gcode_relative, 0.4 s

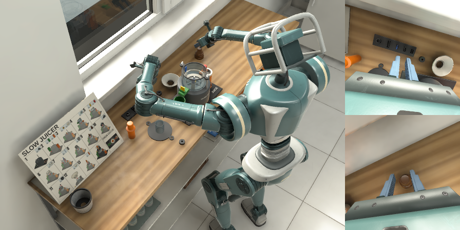R 739 -166 878, 64 6 -76, 11 -99 1, 40. L 570 294 927, 24 9 -97, 36 -93 0, 16. Base. Camera -565 865 2271, 53 -34 -78, -55 -84 0

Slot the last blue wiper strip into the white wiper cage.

T2 G91 G1 X17.5 Y24.7 Z-29.6 A0.2 B0.1 C-3.5 S15.6
